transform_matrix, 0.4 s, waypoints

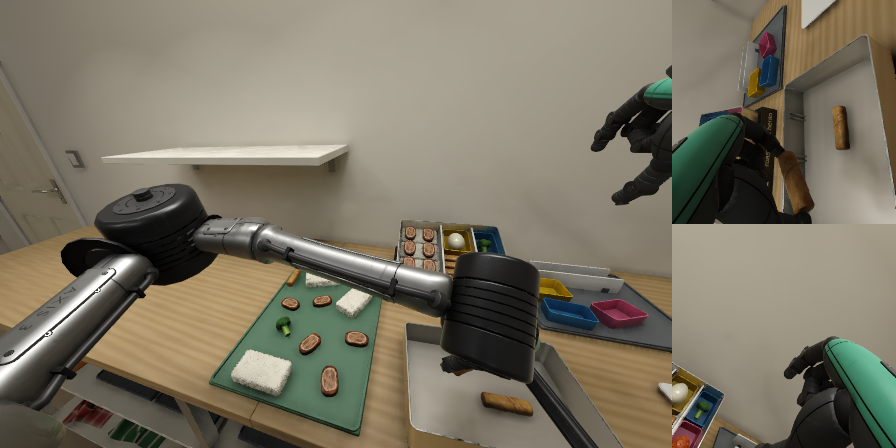R 528 -218 364, 58 0 -81, 81 -1 58, 48, tips 15 4 125, 15 90 125, 6 43 74, -10 40 66, -22 39 59. L 412 -80 123, 33 24 -91, -59 81 0, 39, tips 15 -10 124, 15 -85 125, 6 -44 71, -10 -40 63, -21 -40 57. Base. Head 17 16. Camera 159 27 428, 87 28 -41, 28 -96 -4
right matrix: 0.008 0.813 0.582 0.528 1.000 -0.009 0.000 -0.218 0.005 0.582 -0.813 0.364; gripper: 0.048; thumb: 0.015 0.004 0.125; index: 0.015 0.090 0.125; middle: 0.006 0.043 0.074; ring: -0.010 0.040 0.066; little: -0.022 0.039 0.059
left matrix: -0.738 -0.588 0.330 0.412 -0.537 0.809 0.240 -0.080 -0.408 0.000 -0.913 0.123; gripper: 0.039; thumb: 0.015 -0.010 0.124; index: 0.015 -0.085 0.125; middle: 0.006 -0.044 0.071; ring: -0.010 -0.040 0.063; little: -0.021 -0.040 0.057
base: 0.000 0.000 0.000
head: 0.292 0.280

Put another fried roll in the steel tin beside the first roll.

right matrix: 0.007 0.813 0.582 0.528 1.000 -0.009 0.000 -0.218 0.006 0.582 -0.813 0.364; thumb: 0.015 0.003 0.125; index: 0.015 0.089 0.125; middle: 0.006 0.043 0.073
left matrix: -0.894 -0.200 0.400 0.406 -0.185 0.980 0.076 -0.145 -0.407 -0.006 -0.913 0.105; gripper: 0.035; thumb: 0.015 -0.013 0.124; index: 0.015 -0.082 0.125
